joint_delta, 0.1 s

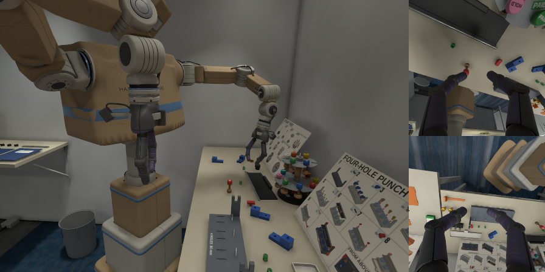R joints 125 35 -116 119 -72 22 45, 347 -254 1097, 0 0 -100, -57 82 0, 38, tips 0 -27 146, 0 27 147. L joints 94 50 -114 90 -65 18 -78, 367 335 942, -13 -25 -96, 88 -48 0, 37, tips 0 27 146, 0 -27 146. Torso joints 598. Base. Camera 681 -545 1291, -53 81 -26, 83 55 1

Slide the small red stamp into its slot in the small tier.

R500500500500500500500501i500501500 L400569532561592503563501t500501500i500500500 B500500500
